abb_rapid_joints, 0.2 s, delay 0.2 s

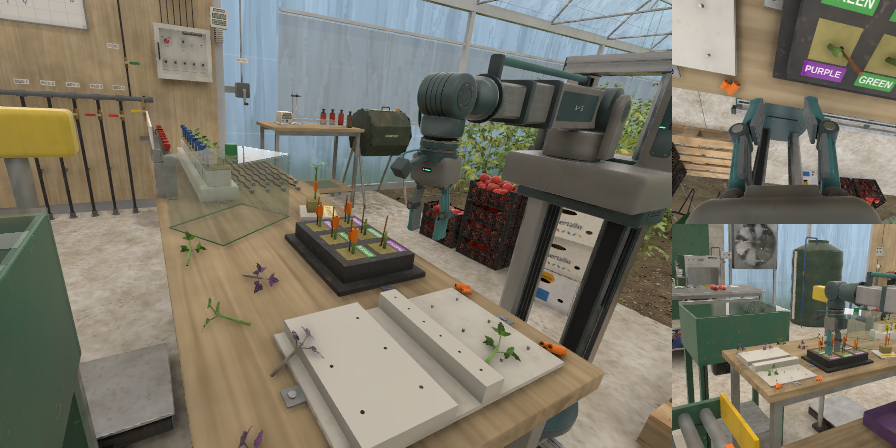R joints -10 90 81 80 0 -91 -4, 657 105 957, -3 0 -100, 23 -97 -1, 43. Torso joints 695. Camera 1099 543 1174, -46 -81 -35, -88 47 7
MoveAbsJ [-9.6,90.0,80.9,80.3,0.4,-91.4,-3.6], vmax, fine, tool0;
g_MoveTo 43.0;
Set_torso [694.7];

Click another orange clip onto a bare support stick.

MoveAbsJ [-18.0,85.6,73.9,73.3,0.2,-85.6,3.2], vmax, fine, tool0;
